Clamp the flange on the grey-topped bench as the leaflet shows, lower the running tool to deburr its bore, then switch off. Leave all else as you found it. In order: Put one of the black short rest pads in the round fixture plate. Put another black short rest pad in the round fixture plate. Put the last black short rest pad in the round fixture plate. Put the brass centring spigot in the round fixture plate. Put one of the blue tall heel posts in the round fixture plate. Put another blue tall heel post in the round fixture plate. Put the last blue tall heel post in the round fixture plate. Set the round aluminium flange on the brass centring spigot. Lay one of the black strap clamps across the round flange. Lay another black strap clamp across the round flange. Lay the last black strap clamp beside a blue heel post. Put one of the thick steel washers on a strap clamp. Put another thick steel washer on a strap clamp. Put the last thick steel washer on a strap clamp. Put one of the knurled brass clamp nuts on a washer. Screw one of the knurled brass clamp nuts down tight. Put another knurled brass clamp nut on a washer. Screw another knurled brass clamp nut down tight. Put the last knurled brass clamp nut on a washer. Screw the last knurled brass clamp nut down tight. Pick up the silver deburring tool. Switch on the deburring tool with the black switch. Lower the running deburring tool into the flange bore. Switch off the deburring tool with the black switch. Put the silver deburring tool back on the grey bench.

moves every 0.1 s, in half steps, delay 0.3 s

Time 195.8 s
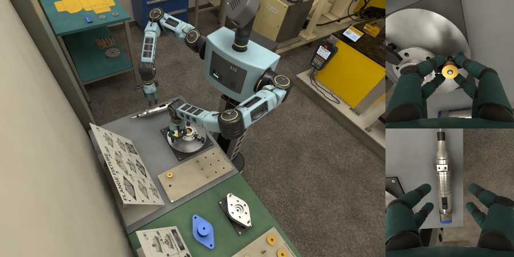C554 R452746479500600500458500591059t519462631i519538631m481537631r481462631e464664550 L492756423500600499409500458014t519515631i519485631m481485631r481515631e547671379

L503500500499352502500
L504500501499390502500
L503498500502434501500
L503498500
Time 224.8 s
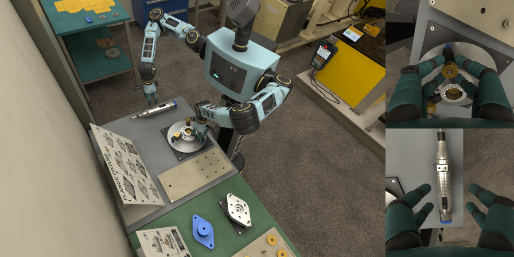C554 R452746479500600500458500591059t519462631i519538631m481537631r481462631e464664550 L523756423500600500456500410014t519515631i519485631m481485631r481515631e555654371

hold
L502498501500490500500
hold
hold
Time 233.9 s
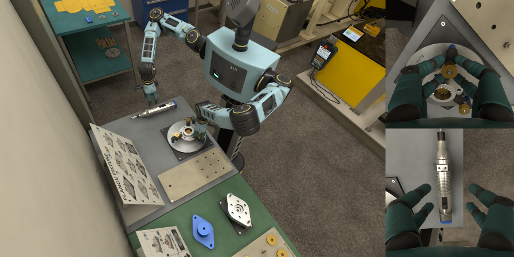C554 R452746479500600500458500591059t519462631i519538631m481537631r481462631e464664550 L524756423500600499469499405013t519514631i519486631m481485631r481514631e555654371

Lt500495500i500506500m500500499
Lt500495500i500505500
L503498500500508500500t500498499i500504498m500507498r500494498
L503498500500546500500t500496497i500508495m500512496r500489496
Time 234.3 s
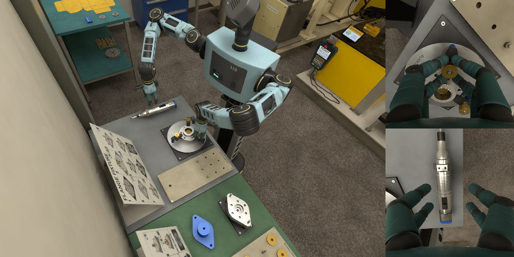C554 R452746479500600500458500591059t519462631i519538631m481537631r481462631e464664550 L523756423500600499469499405000t519508631i519492631m481488632r481512632e555655371

L502498501500590500500t500494496i500511494m500514495r500487495
L502500501500626500500e492484509
L503498500500644500500t500493497i500512494m500513494r500487494
L503498500500652500500t500492496i500514493m500514493r500486493
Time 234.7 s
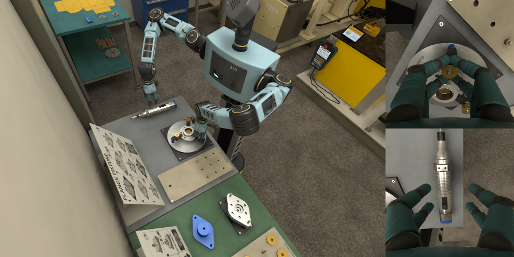C554 R451746479500600500458500591059t519462631i519538631m481537631r481462631e464664550 L523756423500600500453500412000t519506630i519494631m481492631r481509631e554654372

L503498500500654500500t500491496i500515492m500515493r500484492
L503498500500656500500e493482512
L503498500500656500500r500485493
L503498500500656500500t499492496
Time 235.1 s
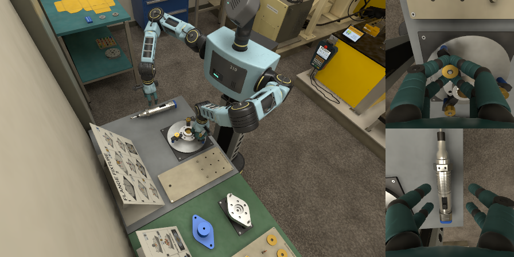C554 R452746479500600500458500591059t519462631i519538631m481537631r481462631e464664549 L523756424500600500405500470000t519506630i519494631m481494630r481508630e553652373

L502498501500656500500
L502498501500656500500
L502498501500656500500e494486511
L502498501500654500500
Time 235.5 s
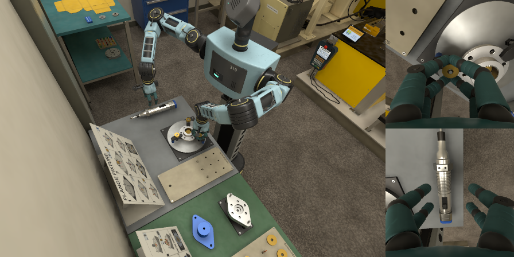C554 R452746479500600500458500591059t519462631i519538631m481537631r481462631e464664549 L523756423500600500413500549000t519505630i519494631m481495630r481507630e552650375

L502498501500654500500
L502498501500656500500
L504498501500656500500
L504498501500656500500e495486512
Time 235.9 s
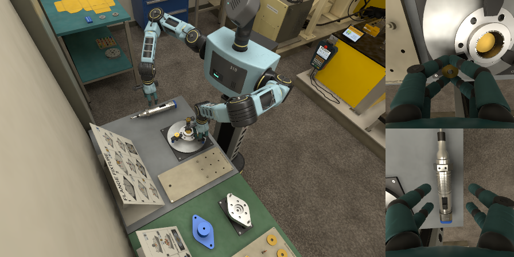C554 R452746479500600500458500591059t519462631i519538631m481537631r481462631e464664550 L523756423500600500476500597000t519505630i519494631m481495630r481507630e551648376

L503496503500656500500i500516492
L503496503500656500500
L504496501500656500500t499497499i500512495m500507496r500489495
L504496501500656500500t499498499i500512494m500506497r500489495
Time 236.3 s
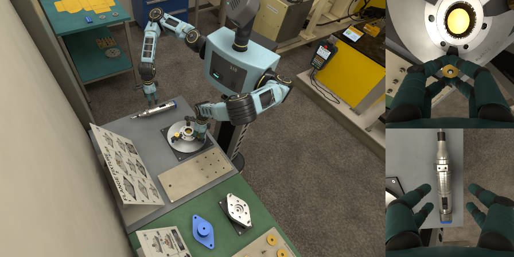C554 R451746479500600500458500591059t519462631i519538631m481537631r481462631e464664550 L523757423500600500554500584000t519501628i519495630m481498629r481506630e550647378

L504498501500656500500t499497499i500514493m500507496r500487494
L504498501498656499500t499496498i500517491m500509495r500485492
L504498501498658499500t499496498i500519491m500510495r500483492e495492509
L504498501498658499500t499500500i500513494m500504498r500489495
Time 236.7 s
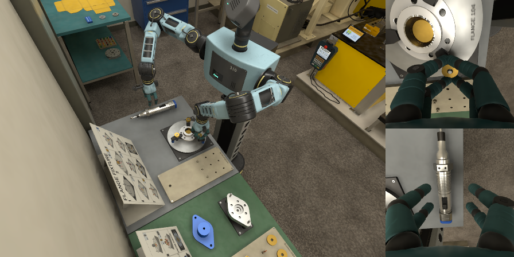C554 R451746479500600500458500591059t519462631i519538631m481537631r481462631e464664550 L523756423499600500598501518000t520501628i519492632m481499629r481508631e550646378

L504498501498650499500t499499500i500516493m500504498r500486494
L504498501500612500500t499498499i500518491m500505497r500483492
Lt499497499i500520490m500506497r500480490
hold
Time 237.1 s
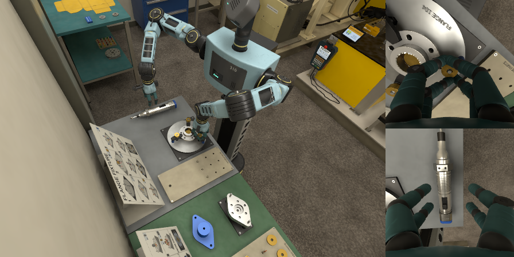C554 R452746479500600500458500591059t519462631i519538631m481537631r481462631e464664550 L523756423500600499581500441000t520499627i519491632m481503627r481511632e550645379

L504498501500512500500
hold
hold
hold
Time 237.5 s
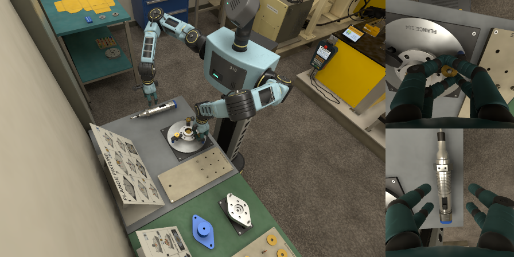C554 R451746479500600500458500591059t519462631i519538631m481537631r481462631e464664550 L523756423500600500561500421000t521497627i519490633m481504626r481512633e550645379

R512514489t500501500i500498500m500498500r500502500 L504500501500502500500
R519532477i500499500m500499500r500501500 L504500501500504500500t499503501i500515492m500498500r500484492
R520552475 Lt499512503i500503496m500487503r500496496
R515560482 L503500503500504500500t499519504i500495498m500480505r500504498
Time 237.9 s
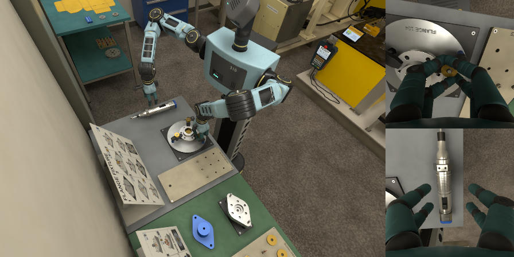C554 R452747479500600500458500591059t519462631i519538631m481537631r481462631e464664549 L523756423500600500560500420000t521498627i519489633m481504626r481512633e550645379

R510546490 L503500503500504500500i500494498m500478506r500505499
R505528497499498502500 L502498504500504500500t498513502i500494499m500475507
L502500507500504500500t499505501m500472508r500502500
L502496507500504500500t499501501i500497500m500470508
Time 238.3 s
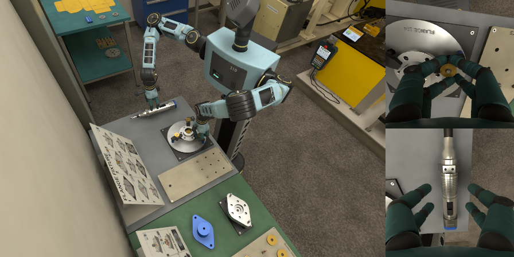C554 R454755475500600501458500591057t519463631i519537631m481537631r481463631e461670546 L523756423500600500559500419011t520513630i519486631m481501625r481515631e550644379

L503480503i500499500m500485503
R503498500 L503462500500496500500t500499500i500501500m500502500
L503454497500468500500m500509499
L504452498500436500500e518468497
